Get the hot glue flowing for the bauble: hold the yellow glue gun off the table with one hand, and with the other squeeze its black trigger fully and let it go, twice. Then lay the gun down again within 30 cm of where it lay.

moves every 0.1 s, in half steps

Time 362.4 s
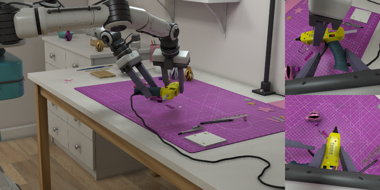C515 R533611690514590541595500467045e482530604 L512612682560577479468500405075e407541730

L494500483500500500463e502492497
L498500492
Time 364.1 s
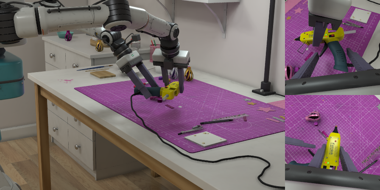C515 R533611691513590540595500468045e482530604 L513612682560577479467500405097e408541730

hold
L498498499
L489486503
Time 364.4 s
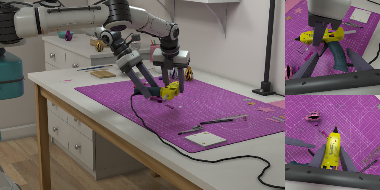C515 R533611691513590540595500468045e482530604 L512612682560577479467500405097e408541730

L476468510
R498506499 L460448514
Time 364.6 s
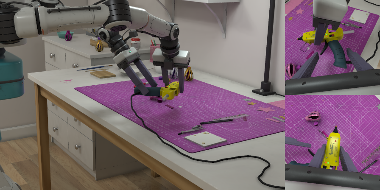C515 R533611691513590541595500468045e482530604 L509607684560577479467500405097e406538733

R498518499 L449436517
R498536499 L443428520
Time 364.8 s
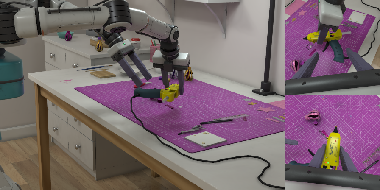C515 R533614690513590540595500468045e482531604 L503600686561577480468501405097e402534738

R500552500 L440426521
R500562500 L446432518
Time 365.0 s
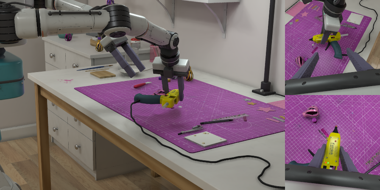C515 R533620690513591540595500468045e482535605 L497592688561577480468501405097e396529743

R498564499 L455444514
R498548499498502499500 L467458509e473468515
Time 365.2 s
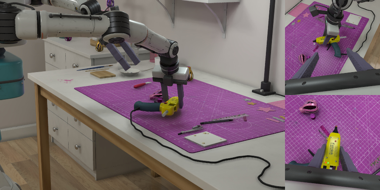C515 R533628690513591540595500468045e481540606 L492586689561577480468501405097e391525746

R500528500 L477470508e481478510
R500514500 L488484505
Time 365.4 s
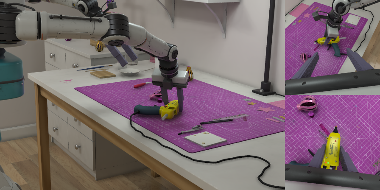C515 R533630690514591540594500467045e481542607 L490583690561577480467500405097e389522747

R500508500
R500502500
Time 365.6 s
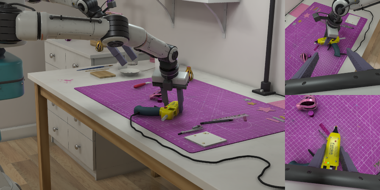C515 R533631690514591540594500467045e481543608 L490583690560577479467500405097e389522748

hold
hold
R500502500500500500533
